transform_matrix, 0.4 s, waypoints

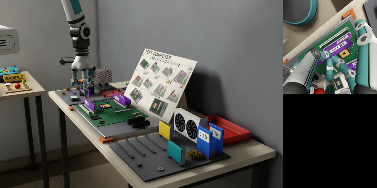R 509 126 140, 4 -1 -100, 99 -15 4, 3, tips 0 -9 145, 91 -29 144, 5 8 146, -6 8 146, -89 -29 145. Base. Camera -169 -1200 555, 58 76 -29, 80 -60 0
matrix: 0.153 0.987 0.039 0.509 0.988 -0.153 -0.012 0.126 -0.006 0.040 -0.999 0.140; gripper: 0.003; thumb: 0.000 -0.009 0.145; index: 0.091 -0.029 0.144; middle: 0.005 0.008 0.146; ring: -0.006 0.008 0.146; little: -0.089 -0.029 0.145
base: 0.000 0.000 0.000

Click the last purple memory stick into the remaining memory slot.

matrix: 0.154 0.987 0.048 0.513 0.988 -0.154 -0.006 0.146 0.001 0.048 -0.999 0.090; gripper: 0.035; thumb: 0.000 0.026 0.113; index: 0.090 -0.029 0.145; middle: -0.014 -0.019 0.117; ring: 0.015 -0.021 0.116; little: -0.090 -0.029 0.145
